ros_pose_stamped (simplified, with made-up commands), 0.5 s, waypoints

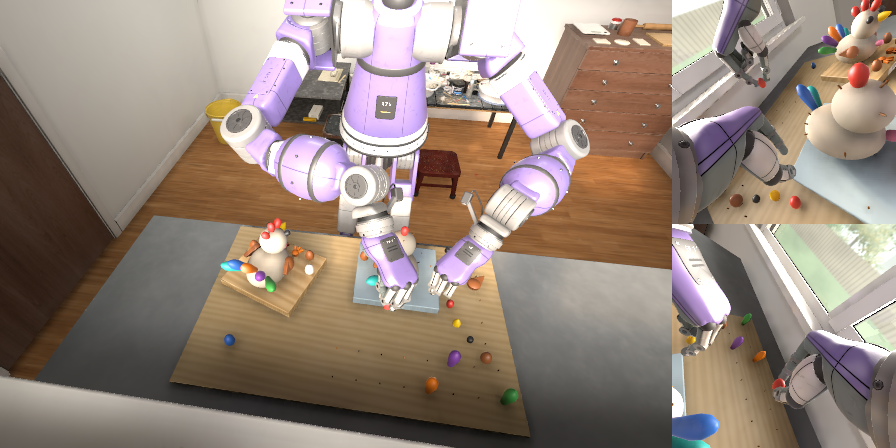R 560 40 171, 20 -7 -98, 75 65 11, 4, tips 15 32 124, 16 58 125, 7 45 63, -10 43 56. L 457 153 93, 0 -10 -99, -76 64 -6, 10, tips 15 -29 124, 15 -64 126, 7 -44 74, -10 -40 66. Base. Camera 911 -11 728, -69 -10 -72, -14 99 0
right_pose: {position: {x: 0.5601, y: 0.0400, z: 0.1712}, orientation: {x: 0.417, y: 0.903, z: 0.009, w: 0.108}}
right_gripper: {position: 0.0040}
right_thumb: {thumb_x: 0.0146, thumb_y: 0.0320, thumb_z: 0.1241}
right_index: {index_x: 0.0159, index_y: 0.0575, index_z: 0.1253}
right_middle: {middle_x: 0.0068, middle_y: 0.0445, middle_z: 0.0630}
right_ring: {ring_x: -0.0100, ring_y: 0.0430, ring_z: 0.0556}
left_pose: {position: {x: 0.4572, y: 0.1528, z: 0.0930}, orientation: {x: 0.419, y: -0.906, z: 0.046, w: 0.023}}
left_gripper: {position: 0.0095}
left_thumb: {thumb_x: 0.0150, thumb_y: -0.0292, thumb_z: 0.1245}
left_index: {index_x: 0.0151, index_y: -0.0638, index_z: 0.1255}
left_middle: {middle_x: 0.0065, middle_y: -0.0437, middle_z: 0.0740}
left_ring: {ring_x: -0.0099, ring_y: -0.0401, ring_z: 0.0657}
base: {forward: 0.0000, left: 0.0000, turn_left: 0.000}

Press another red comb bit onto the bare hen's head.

right_pose: {position: {x: 0.4497, y: 0.0534, z: 0.2110}, orientation: {x: 0.270, y: 0.943, z: 0.014, w: 0.195}}
right_gripper: {position: 0.0000}
right_thumb: {thumb_x: 0.0164, thumb_y: 0.0457, thumb_z: 0.1194}
right_index: {index_x: 0.0180, index_y: 0.0445, index_z: 0.1204}
right_middle: {middle_x: 0.0068, middle_y: 0.0449, middle_z: 0.0622}
right_ring: {ring_x: -0.0100, ring_y: 0.0429, ring_z: 0.0556}
left_pose: {position: {x: 0.4574, y: 0.1527, z: 0.0928}, orientation: {x: 0.419, y: -0.906, z: 0.046, w: 0.023}}
left_gripper: {position: 0.0101}
left_thumb: {thumb_x: 0.0152, thumb_y: -0.0286, thumb_z: 0.1243}
left_index: {index_x: 0.0151, index_y: -0.0639, index_z: 0.1256}
left_middle: {middle_x: 0.0064, middle_y: -0.0429, middle_z: 0.0743}
left_ring: {ring_x: -0.0099, ring_y: -0.0401, ring_z: 0.0656}
